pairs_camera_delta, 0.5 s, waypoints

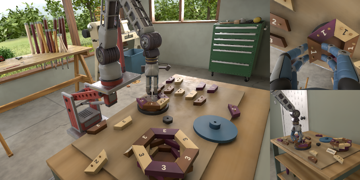R 93 1 886, 8 90 42, -18 43 -89, 32, tips 18 -24 146, 18 23 145, -18 24 146, -18 -24 146. Base. Camera 472, -8 -90 -43

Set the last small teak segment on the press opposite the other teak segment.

position x=+1 y=+14 z=+6 grip=-15 thumb thumb_x=+0 thumb_y=+7 thumb_z=-2 index index_x=+0 index_y=-10 index_z=-3 middle middle_x=+0 middle_y=-12 middle_z=-3 ring ring_x=+0 ring_y=+12 ring_z=-4 | base forward=+0 left=+0 turn_left=+0.0
